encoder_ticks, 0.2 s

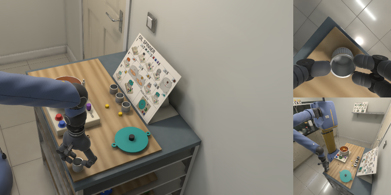R joints 92 54 -122 90 -60 1 -25, 754 -503 58, -1 -1 -100, -87 49 0, 33, tips 0 -29 159, 15 26 160, -15 27 161. Torso joints 896. Base. Camera 807 -1327 1141, 17 74 -65, 98 -14 11
3100,2663,654,3067,1366,2061,1763,33,0,-29,159,15,26,160,-15,27,161,896,0,0,2048

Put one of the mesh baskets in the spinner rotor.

3100,2662,654,3067,1366,2061,1763,32,0,-29,158,15,26,160,-15,26,160,896,0,0,2048
